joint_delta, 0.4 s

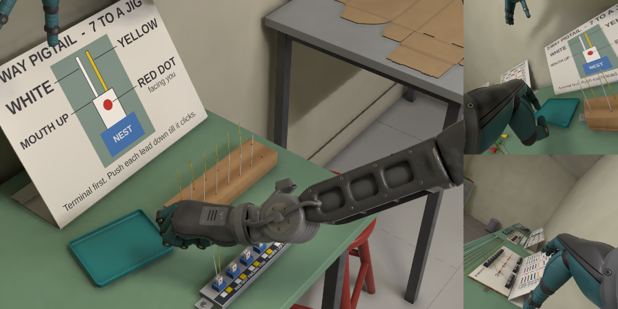R joints 8 7 -26 129 -8 -75 19, 517 -79 405, 41 7 -91, 90 15 41, 96, tips 15 -12 123, 21 106 124, 4 106 125, -13 107 122. L joints 9 47 -58 90 -15 12 58, 401 118 76, 19 -47 -86, -63 61 -47, 6, tips 18 -32 106, 18 -63 108, 6 -43 74, -10 -40 66. Torso joints 544. Base. Camera 830 818 941, -47 -60 -64, -79 62 -1

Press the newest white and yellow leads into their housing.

R500500500500501500500500t500500500 L504497499491501506501499t500500500i500500500m500500500r500500500
